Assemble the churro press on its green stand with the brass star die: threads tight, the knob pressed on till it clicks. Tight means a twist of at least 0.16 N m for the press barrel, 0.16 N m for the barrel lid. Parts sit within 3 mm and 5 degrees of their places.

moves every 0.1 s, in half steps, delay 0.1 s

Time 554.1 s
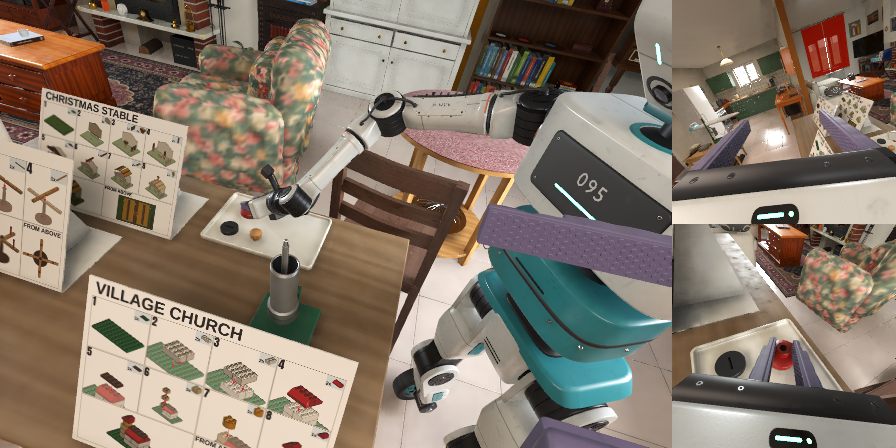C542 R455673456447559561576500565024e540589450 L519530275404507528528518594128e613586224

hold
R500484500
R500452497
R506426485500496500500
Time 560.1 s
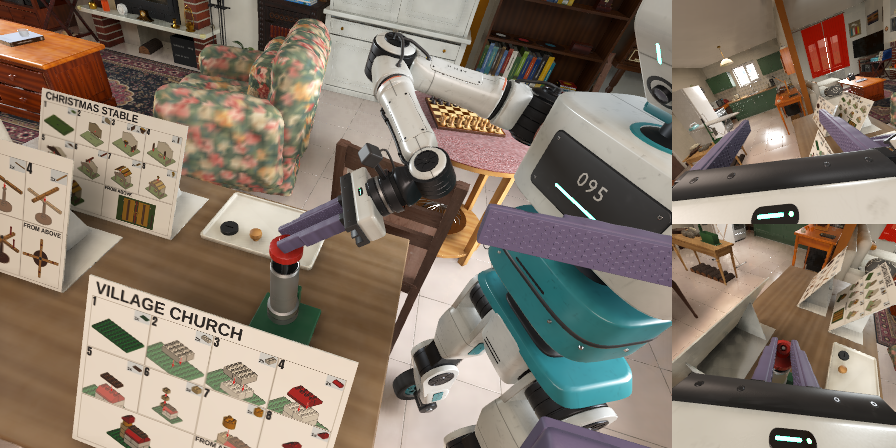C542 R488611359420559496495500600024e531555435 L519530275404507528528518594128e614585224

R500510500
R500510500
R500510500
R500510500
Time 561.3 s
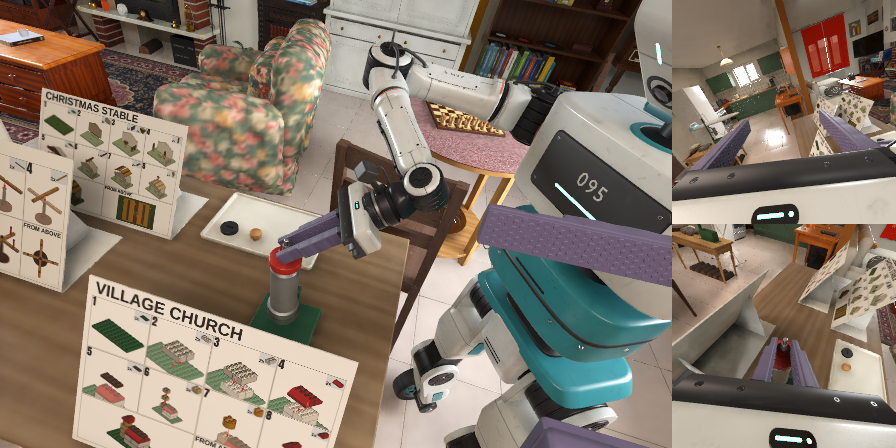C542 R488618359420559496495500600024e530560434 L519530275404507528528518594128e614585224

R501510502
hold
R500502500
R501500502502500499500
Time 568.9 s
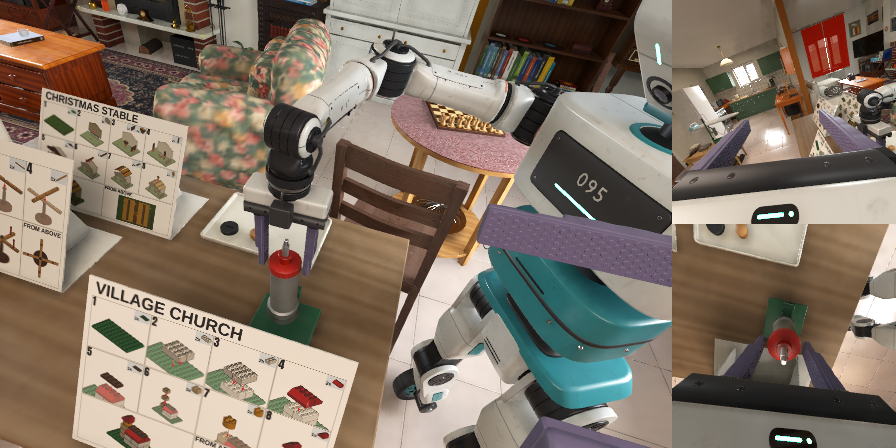C542 R490626359500600499598500479070e529555424 L519530275404507528528518594128e614585224

R501500502503470500500
R502500503503424500500
R502500503500398500500
R502500503500394500500
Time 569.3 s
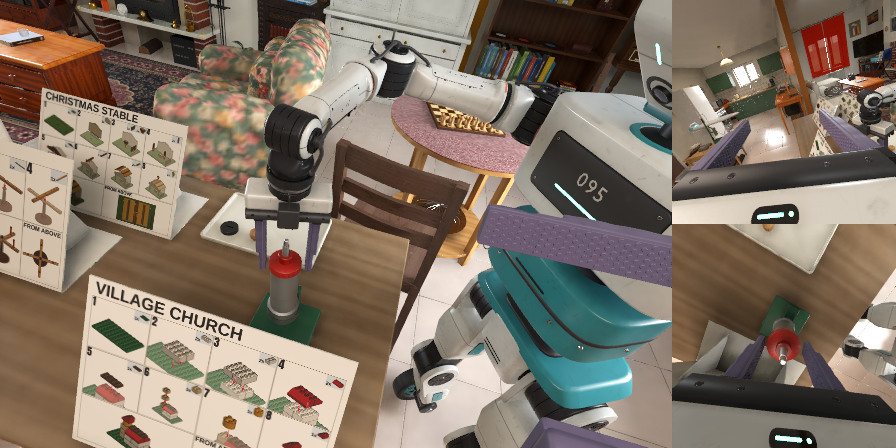C542 R490626359500600500597500526070e529556424 L519530275404507528528518594128e614585224

R501502502500392500500
R500502500500392500500
R500500500500392500500
R500500500500392500500
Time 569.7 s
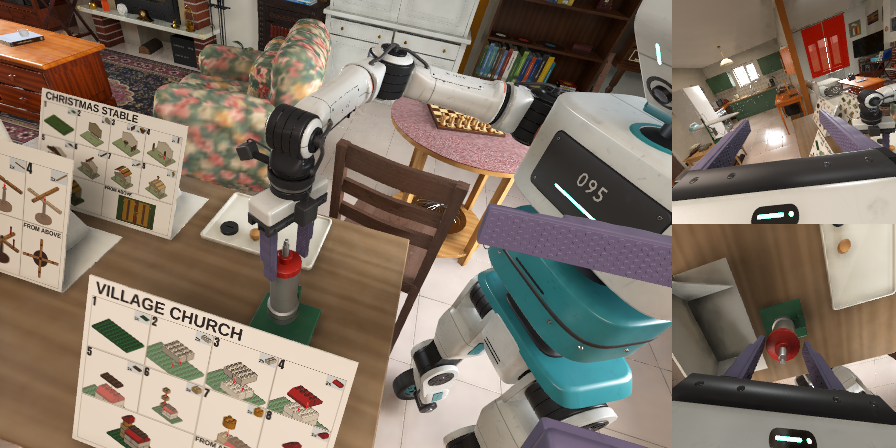C542 R491626360500600500547500588070e529558424 L519530275404507528528518594128e614585224

R500500500500392500500
R499500498500392500500
R500500500500392500500
R500500500500392500500
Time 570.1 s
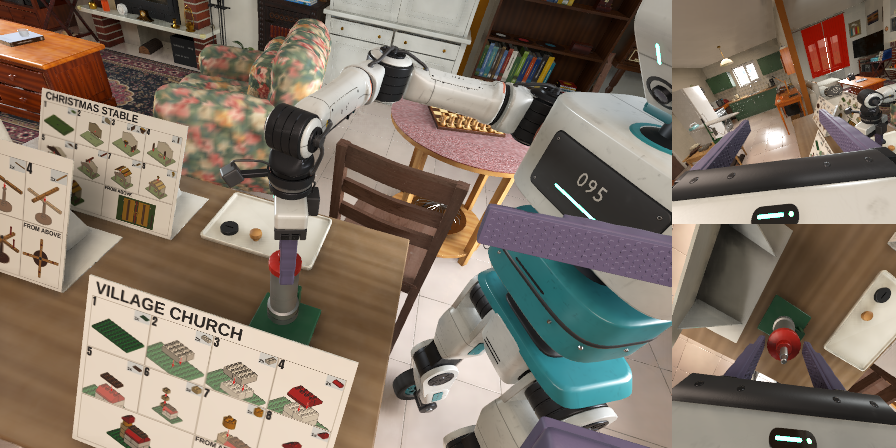C542 R491626360500600500468500595070e529559424 L519530275404507528528518594128e614585224

R500500500500392500500
R500500500500392500500
R500500500500392500500
R500500500500392500500
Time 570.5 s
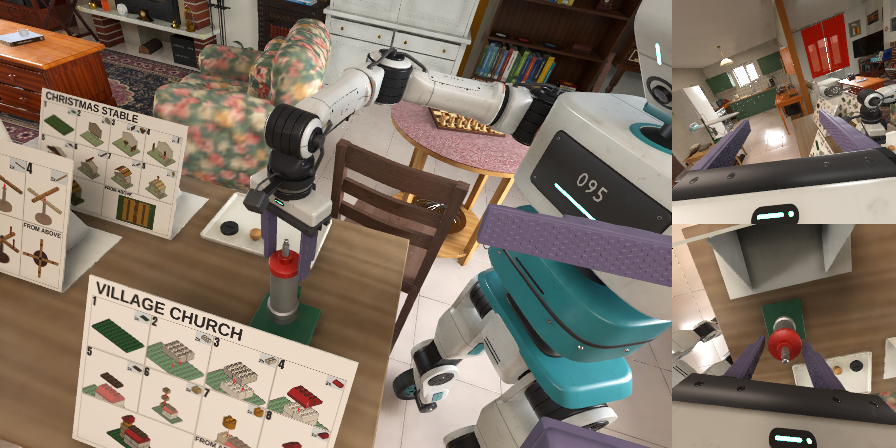C542 R491626360500600500409500541070e528560424 L519530275404507528528518594128e614585224

R500500500500392500500e501494502
R500500500500392500500
R498500501500392500500
R500500500500392500500
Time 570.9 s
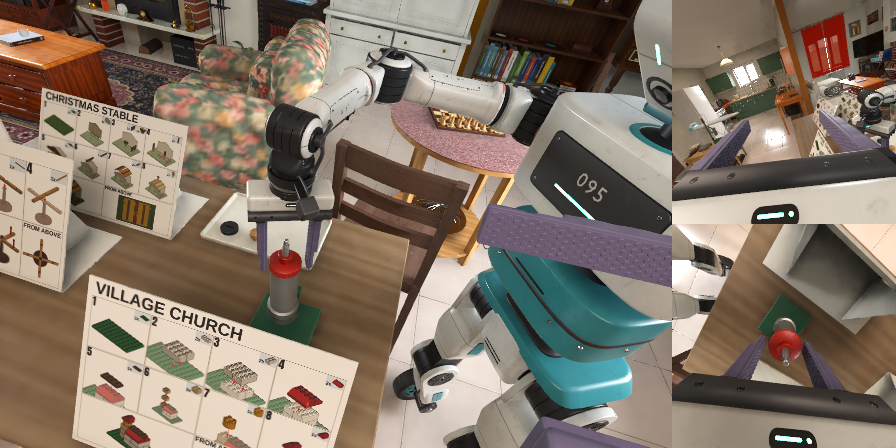C542 R491626360500600500408500461070e529560425 L519530275404507528528518594128e614586224

R500500500500392500500
R500500500502392499500
R500500500502392499500
R500500500500392500500
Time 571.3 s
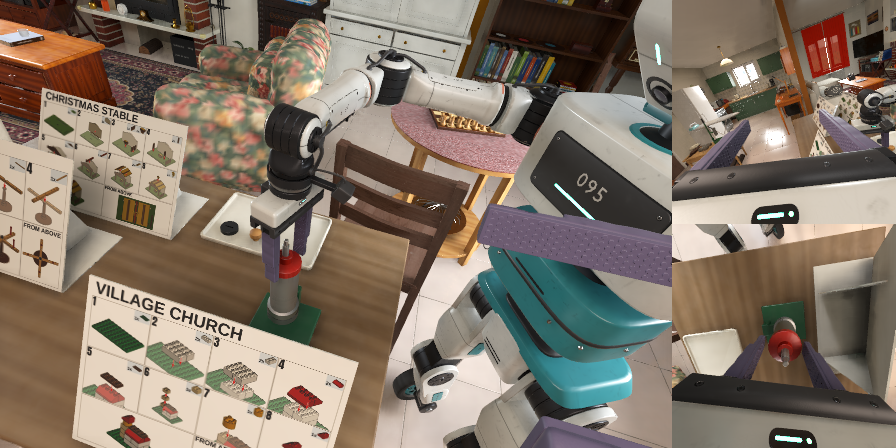C542 R490626360500600500465501406070e528560424 L519530275404507528528518594128e614586224

R500500500500392500500
R500500500500392500500
R500500500500392500500
R500500500500392500500
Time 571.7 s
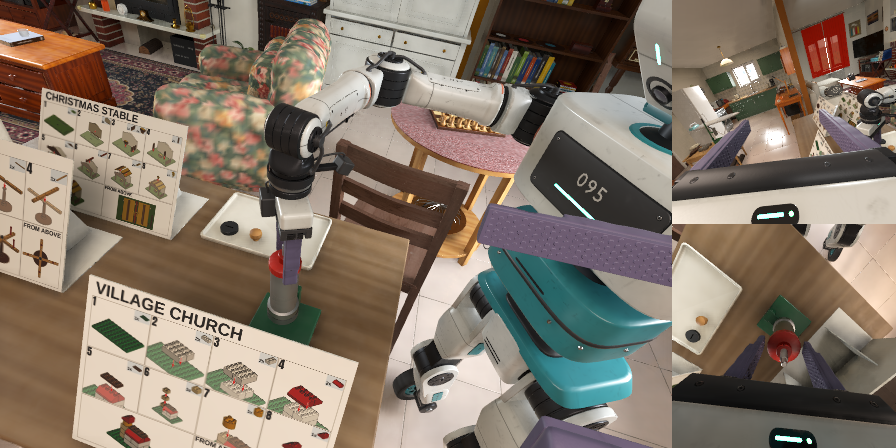C542 R491626360500600500545500411070e528561424 L519530275404507528528518594128e614586224

R500500500500420500500
R500500500500464500500
hold
hold
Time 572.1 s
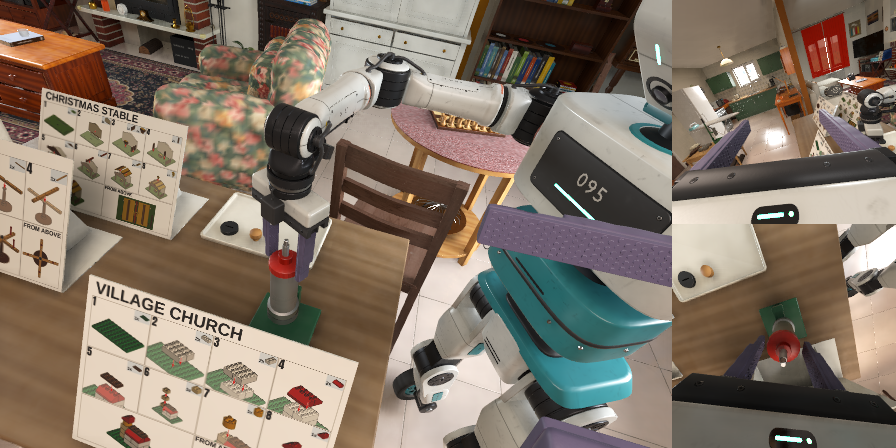C542 R491626360500600500574500432070e528562424 L519530275404507528528518594128e614586224

R500500500500500500483
hold
hold
hold
R502500499500512500500
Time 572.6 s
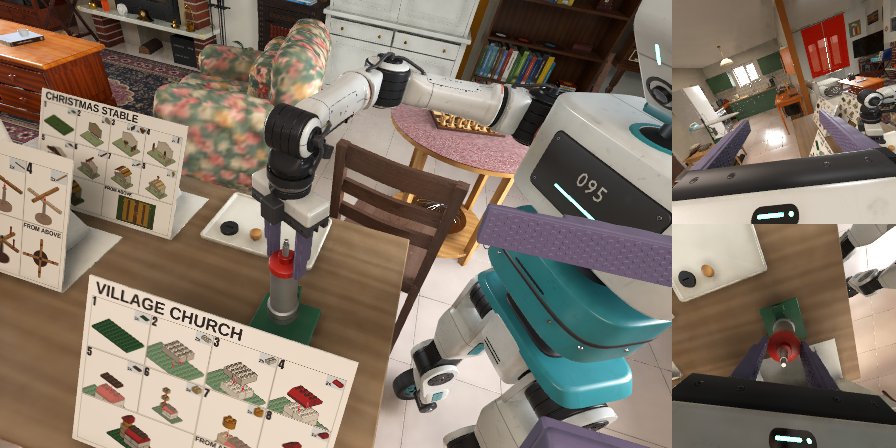C542 R490626360500600500574500433059e528562424 L519530275404507528528518594128e614586224

R502500499500550500493
R500500500500588500504
R500500500500606500500
R500500500500608500500e501490502
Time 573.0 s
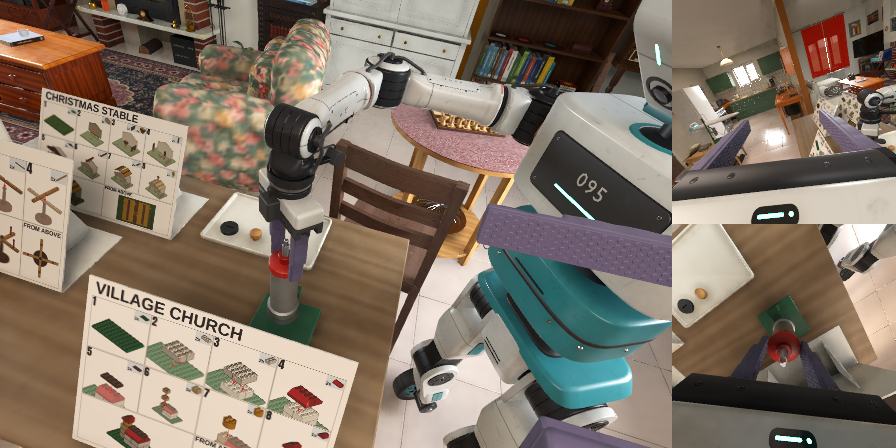C542 R491626360500600500526500404059e528562424 L519530275404507528528518594128e614586224

R500500500500608500500
R498500501500608500500
R500500503500608500500
R500500503500608500500
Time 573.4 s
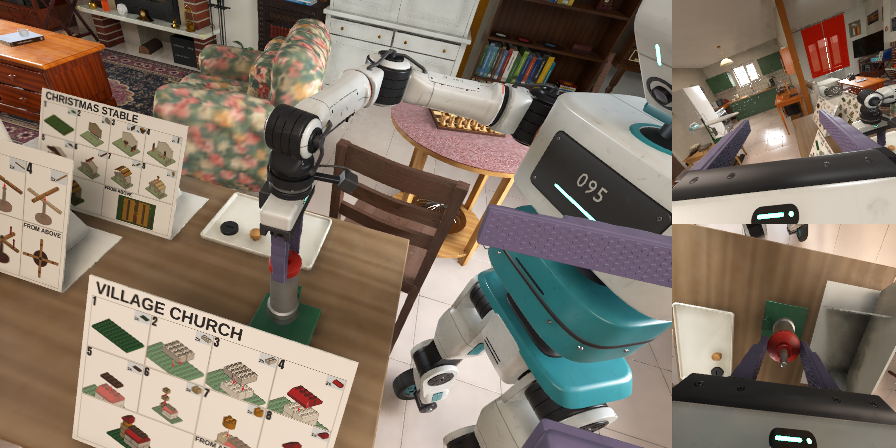C542 R491626359500600500457500410059e528560424 L519530275404507528528518594128e614586224

R500500503500608500500
R501500504500610500500
R501500504500610500500
R501500504502608499500
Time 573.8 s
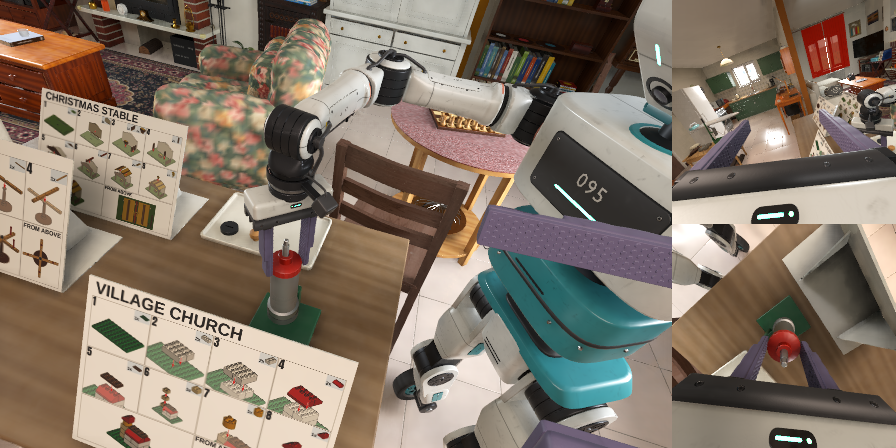C542 R490626359500600500405500470059e528560424 L518530275404507528528518594128e614586224

R502500506502608499500
R504500505502608499500
R504500505502608499500
R504500505502608499500
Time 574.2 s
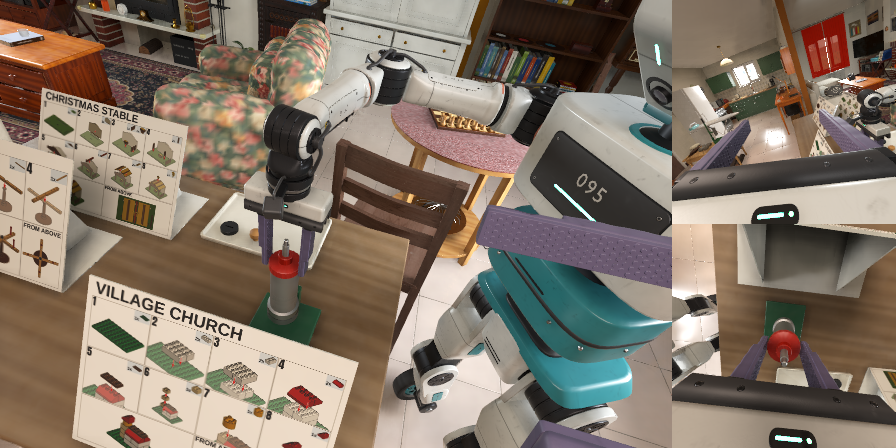C542 R490626359500600500413500549059e528560424 L518530275404507528528518594128e614585224

R505500504502608499500e502492503
R506500505502608499500
R505500504502608499500
R507500502500608497500
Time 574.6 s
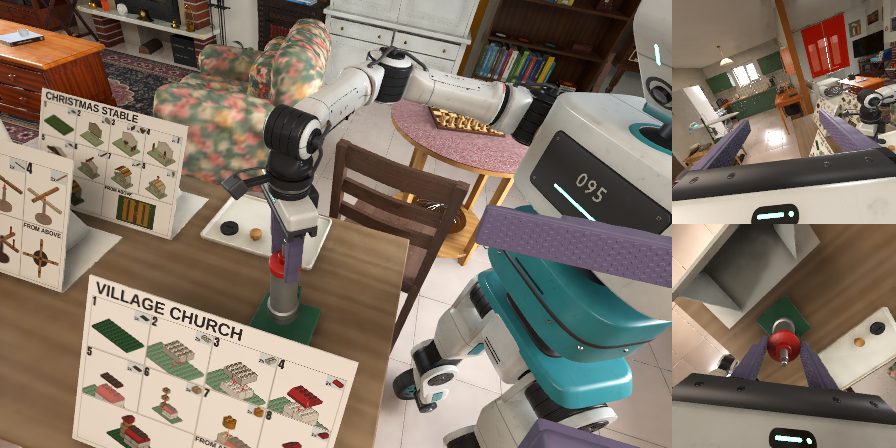C542 R490626359499600500476500597059e529558424 L518530275404507528528518594128e614586224

R507500502499608498500
R507500502499608498500
R506500501499608498500
R507500499499608498500e501490502
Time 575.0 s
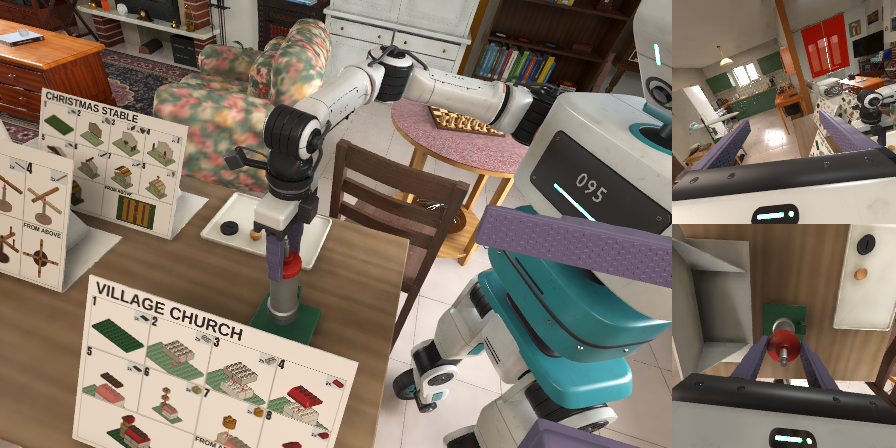C542 R490627360500600500555500584059e529558424 L518530275404507528528518594128e614586224

R507500499500608500500
R506500498500608500500
R504500499500608500500
R504500499500598500500
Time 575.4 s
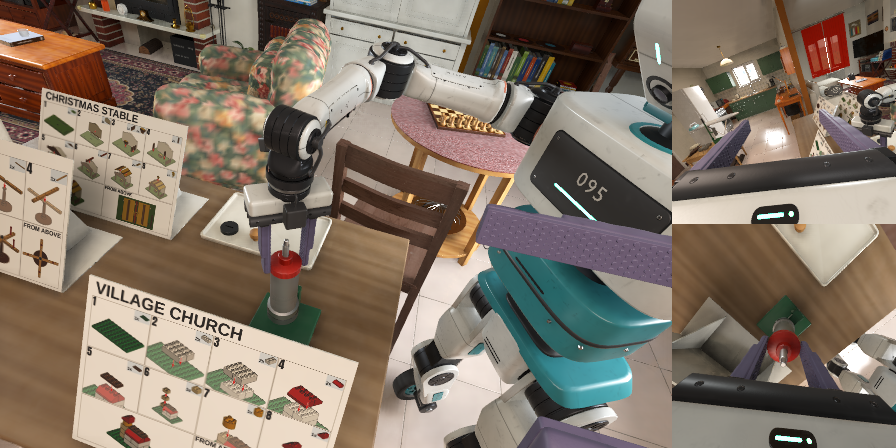C542 R490627360500600501599500517059e529556424 L518530275404507528528518594128e614585224

R503500498500558500500
hold
R503500498498502501500
hold
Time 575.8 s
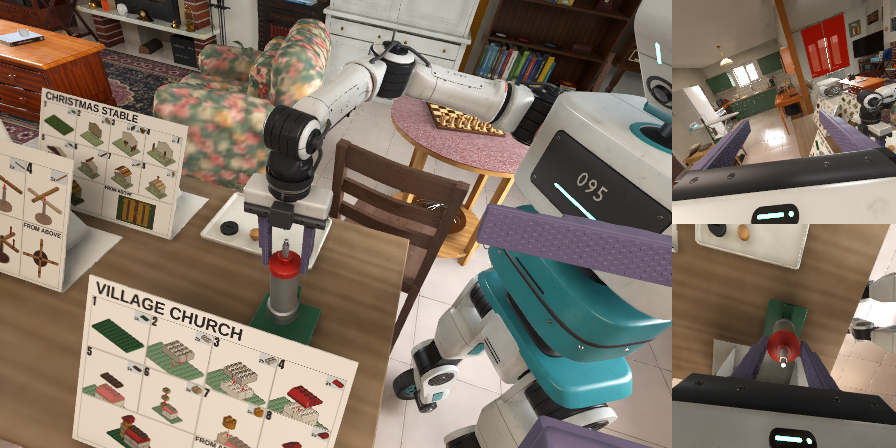C542 R490627360500600501598500480059e529556424 L519530275404507528528518594128e614585224

hold
R503500498500498500515
R503500498500498500511
hold
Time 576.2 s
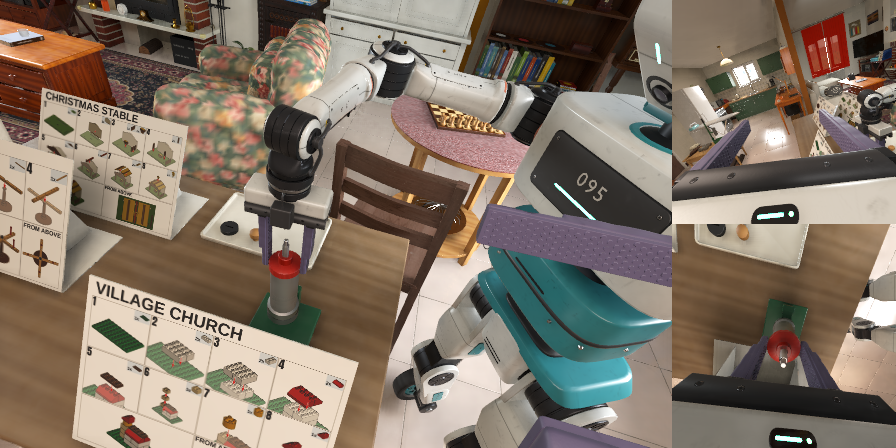C542 R490627360500600500598500480069e529556424 L519530275404507528528518594128e614585224

hold
R500500500500490500500
R498500501500450500500
R498500501500410500500
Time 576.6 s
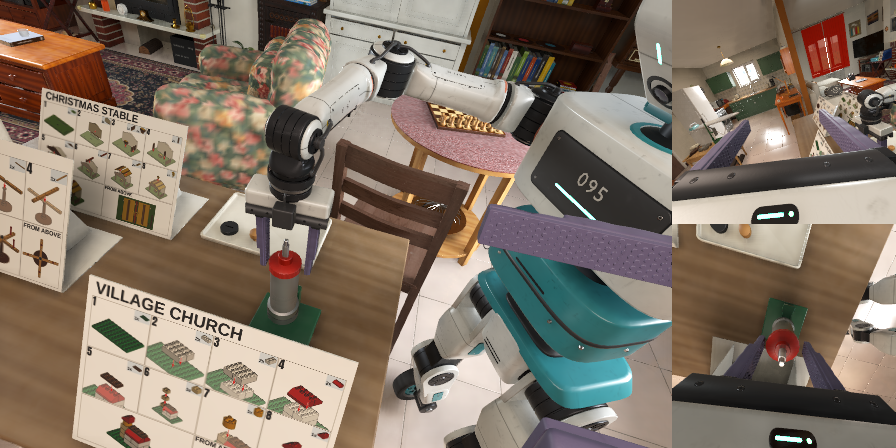C542 R491627360500600500600500497070e529556424 L519530275404507528528518594128e614585224

R500500500500394500500
R500500500500392500500
R500500500500392500500
R500500500500392500500
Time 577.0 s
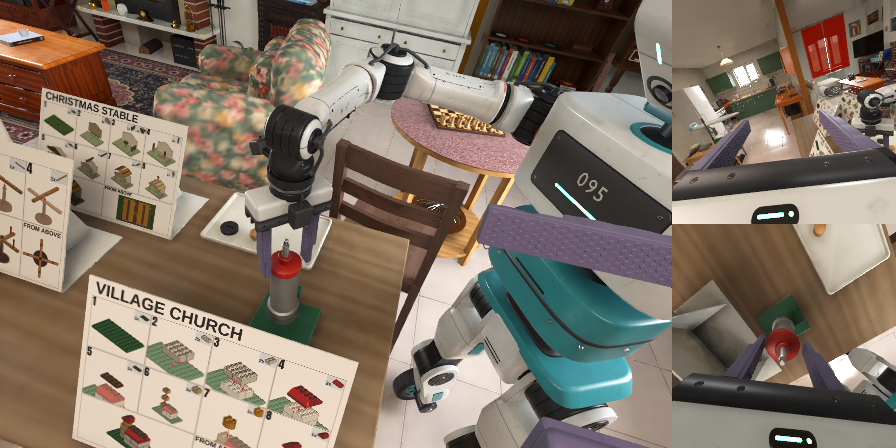C542 R491627360500600500571500570070e529558424 L519530275404507528528518594128e614585224

R500500500500392500500
R500500500500392500500
R500500500500392500500
R500500500500392500500
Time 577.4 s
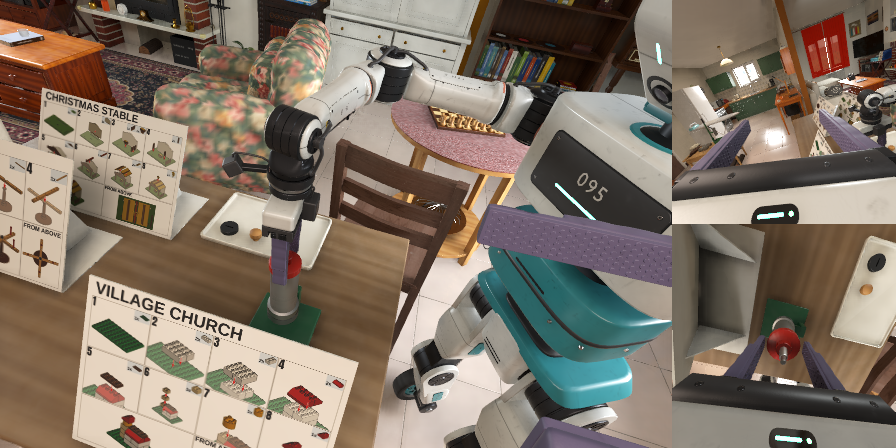C542 R491627360500600500498500600070e529559424 L519530275404507528528518594128e614585224

R500500500500392500500
R500500500500392500500
R500500500500392500500
R500500500500392500500e500498500
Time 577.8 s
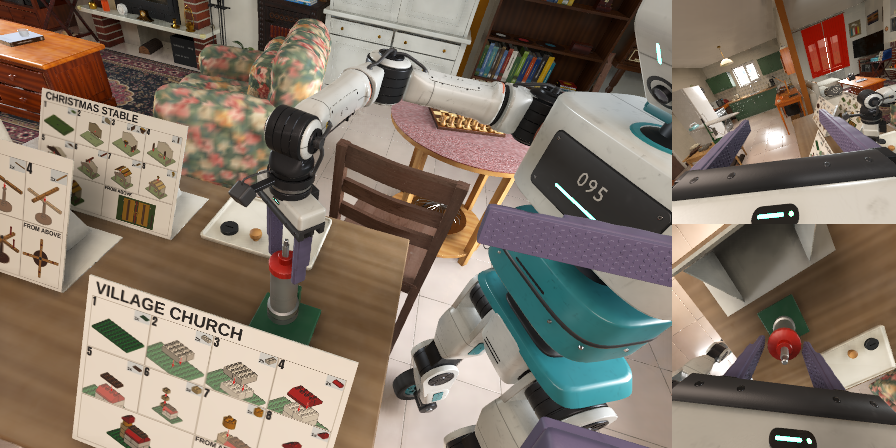C542 R491627360500600500419500558070e528560424 L519530275404507528528518594128e614585224

R500500500500392500500
R500500500500392500500
R500500500500392500500
R500500500500392500500
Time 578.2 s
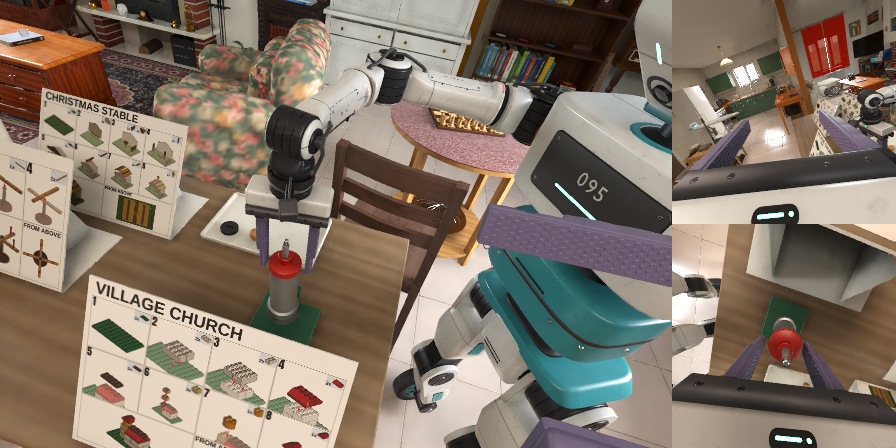C542 R491627360500600500400500491070e528560425 L519530275404507528528518594128e614585224

R500500500502392499500
R500502500502392499500
R500502500500392500500
R500500500500392500500
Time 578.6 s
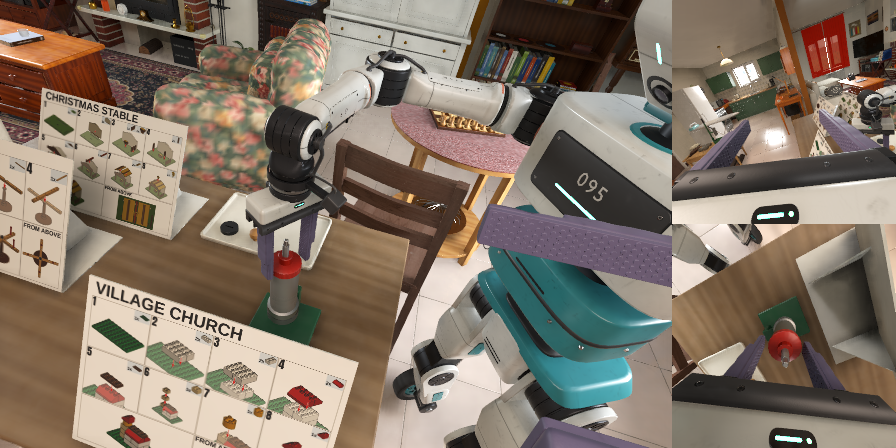C542 R491627360500600500439500421070e528561424 L519530275404507528528518594128e614585224

R500498500500392500500
R500500500502392499500
R500500500502392499500
R500500500500392500500
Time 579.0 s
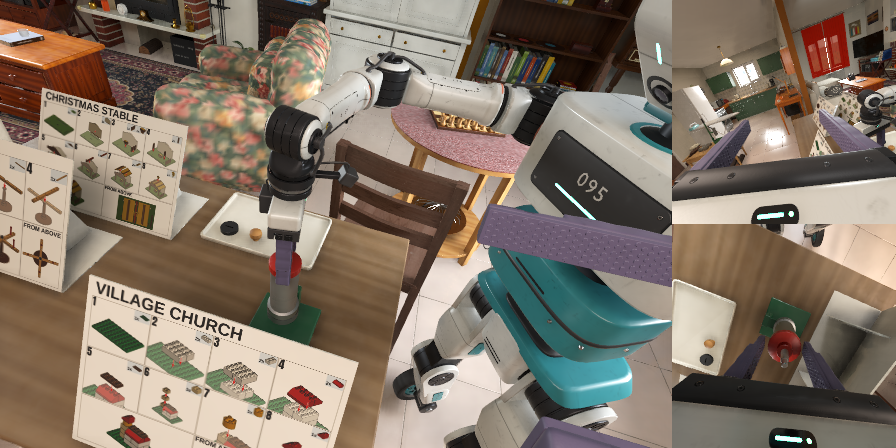C542 R491627360500600501516501401070e528561424 L519530275404507528528518594128e614585224

R500500500500392500500
R500500500500402500500
R500500500500442500500
R500500500500480500500
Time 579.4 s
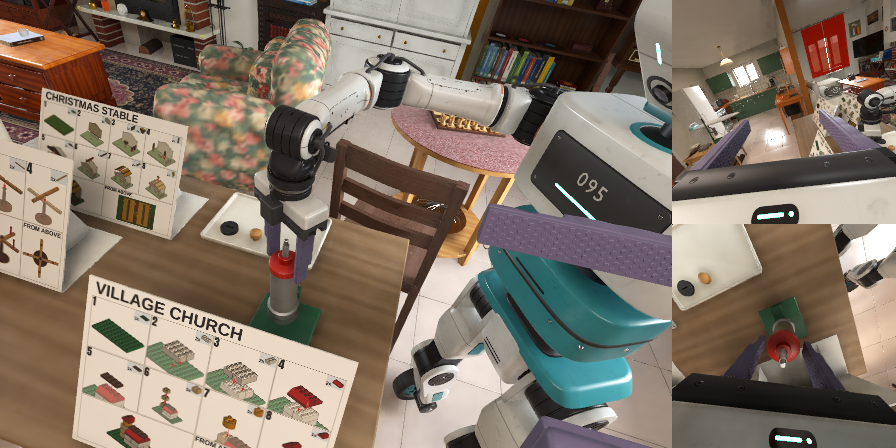C542 R491627360500600500573500432070e528562425 L519530275404507528528518594128e614585224

hold
hold
R500500500500502500483
hold
R500500500500500500500
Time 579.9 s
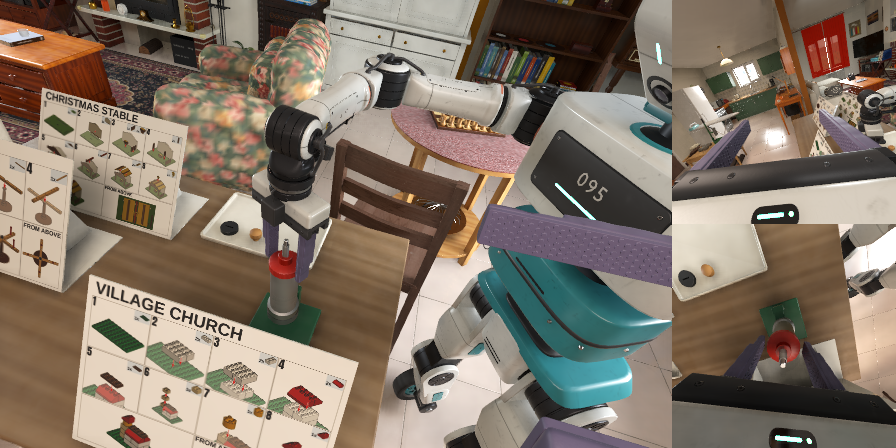C542 R491627360500600500574500433070e528562424 L519530275404507528528518594128e614585224

hold
hold
hold
R502500499500510500492
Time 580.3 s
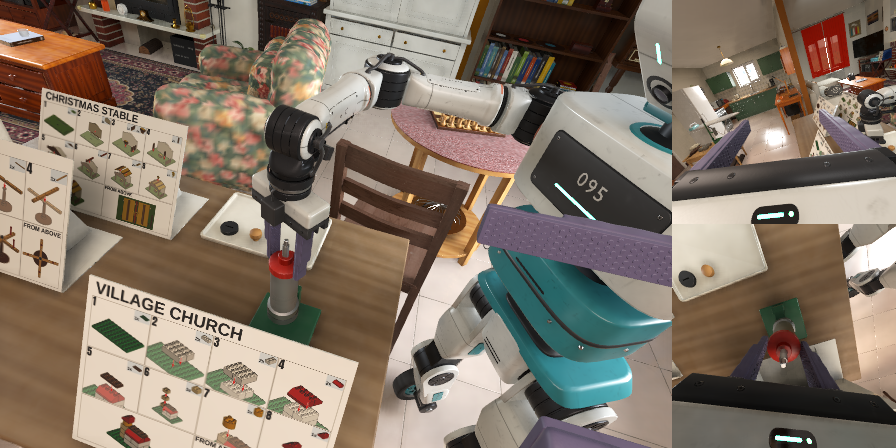C542 R490627360500600500574500433059e528562424 L519530275404507528528518594128e614585224

R502500499500550500500e501494502
R500500500500588500500
R500500500500604500500
R500500500500608500500
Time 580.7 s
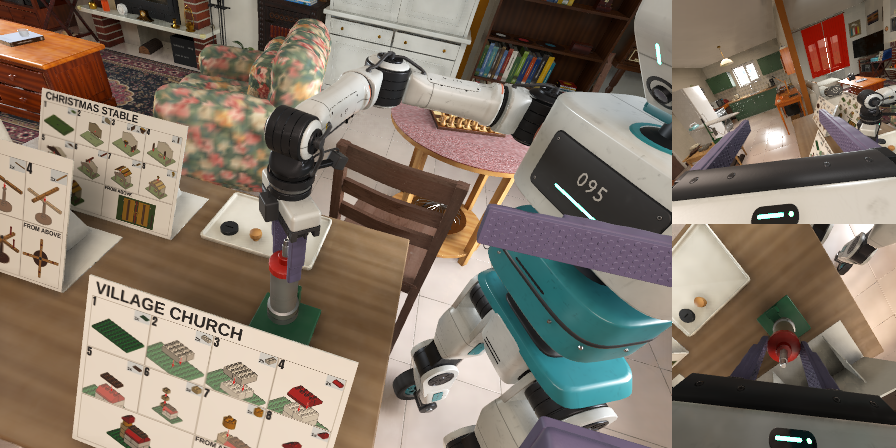C542 R491627360500600500528500404059e528561424 L519530275404507528528518594128e614585224

R500500500500610500500
R498500501500610500500
R500500503500608500500
R500500503500608500500
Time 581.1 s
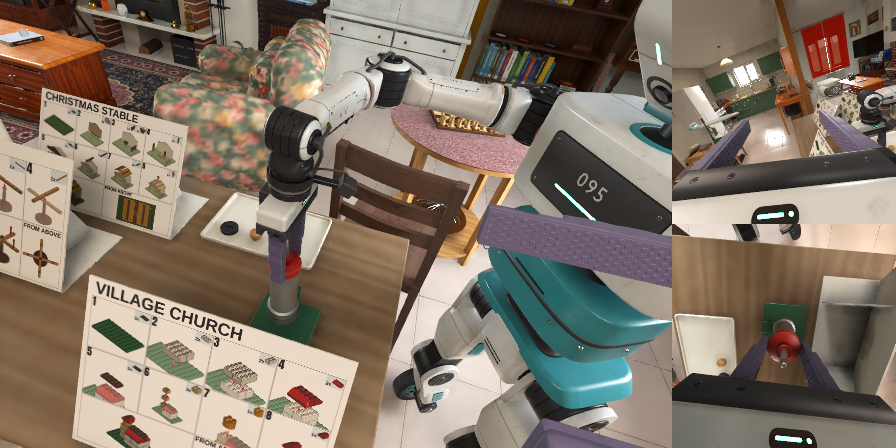C542 R491627359500600500448500414059e528561424 L519530275404507528528518594128e614585224

R500500503500608500500e500490500
R501500504501608502500
R501500504501608502500
R501500504500610500500
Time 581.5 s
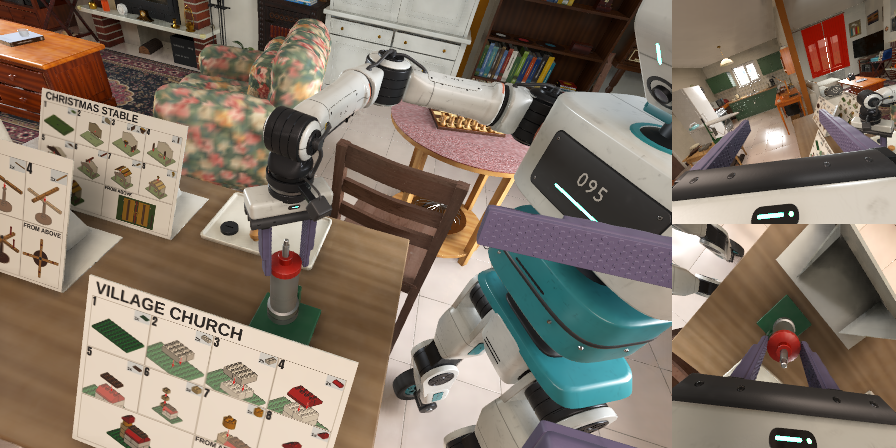C542 R490627359500600500402500479059e528560424 L518530275404507528528518594128e614585224

R502500506500610500500
R504500505501608502500
R504500505503608500500
R504500505502608499500
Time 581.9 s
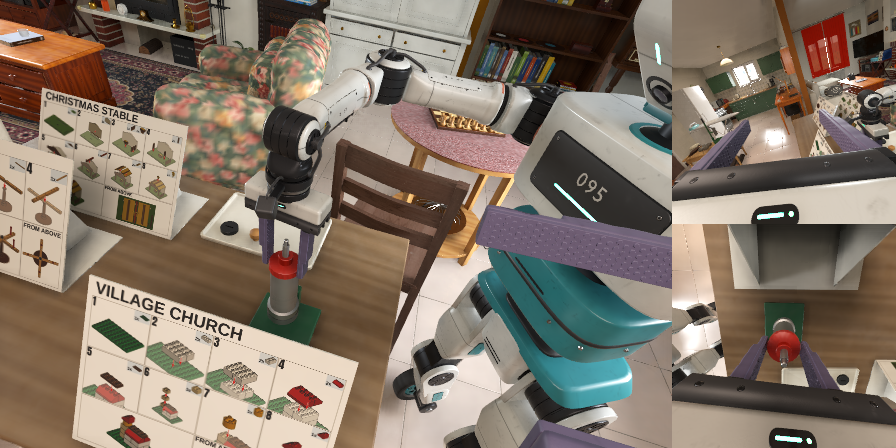C542 R490627359500600500418500558059e528560424 L518530275404507528528518594128e614585224

R506500505502608499500
R506500505502608499500
R505500504502608499500
R507500502502608499500
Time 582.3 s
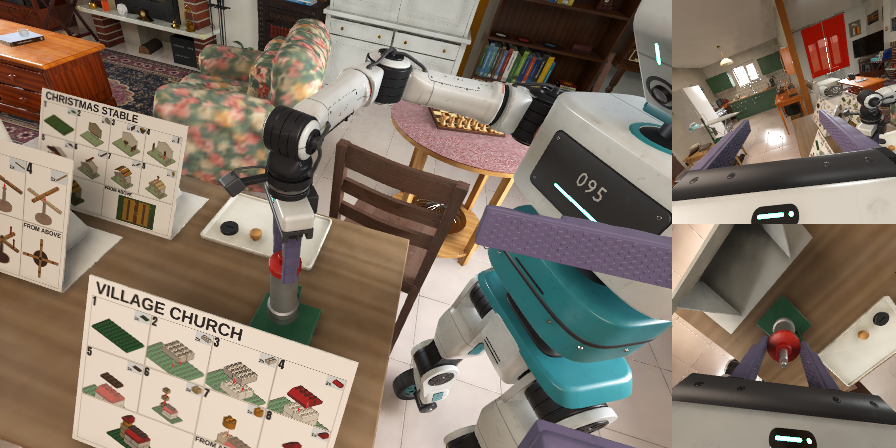C542 R490627359500600500487500599059e528559424 L518530275404507528528518594128e614585224

R507500502502608499500e500490497
R507500502502608499500
R506500501502608499500
R507500499499608498500
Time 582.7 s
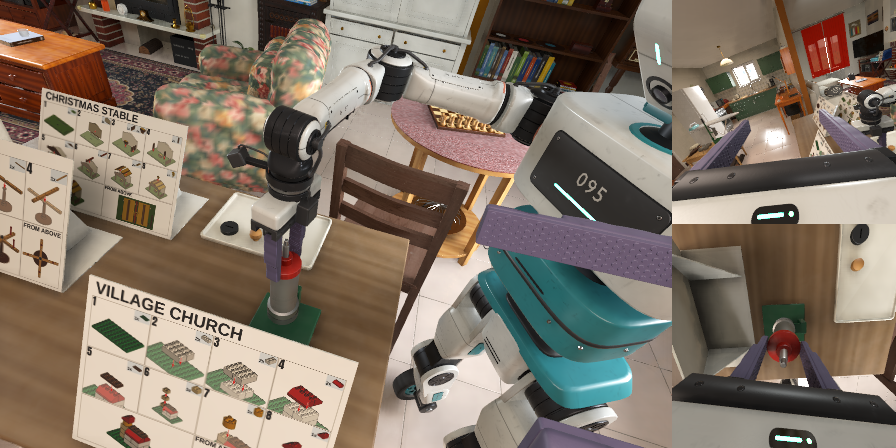C542 R490627360499600500563500577059e529558424 L518530275404507528528518594128e614585224

R507500499499608498500
R506500498500608500500
R504500499500608500500
R504500499499596498500
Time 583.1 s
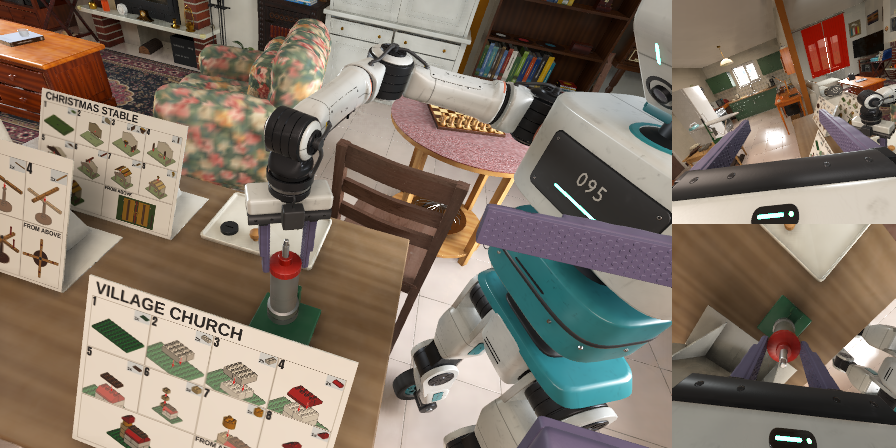C542 R490627360500600501600500506059e529557424 L519530275404507528528518594128e614585224

R503500498499558498500
hold
hold
R503500498500500500514
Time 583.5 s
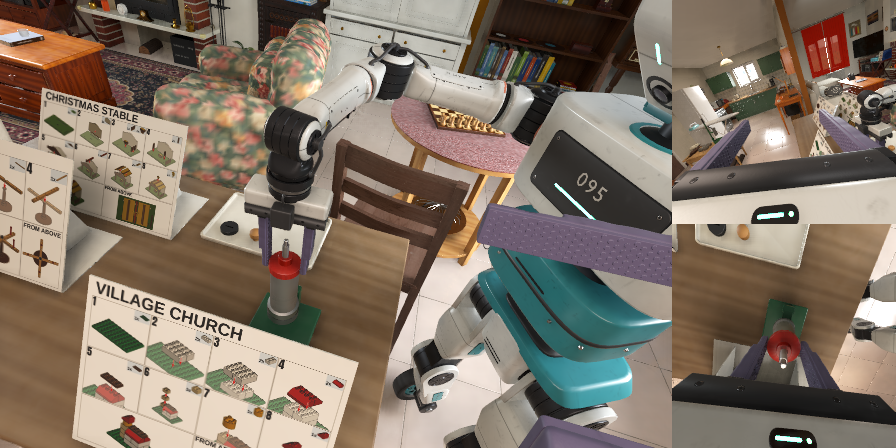C542 R490627360500600501598500480059e529557424 L519530275404507528528518594128e614585224

R503500498500500500510
hold
R502500499
hold
R498500501500470500500
